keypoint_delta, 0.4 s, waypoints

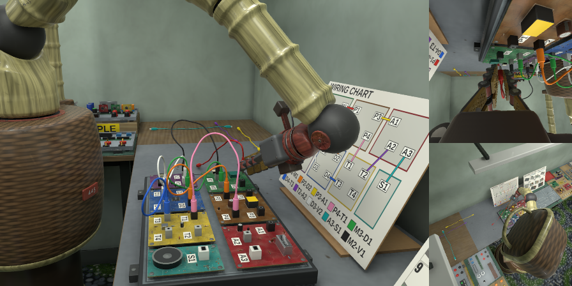R 80 263 782, -43 49 76, -87 -1 -49, 10. Base. Camera 1160, 0 26 97, 100 -1 0

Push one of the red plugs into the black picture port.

R499507500497501496504501501 B500500500
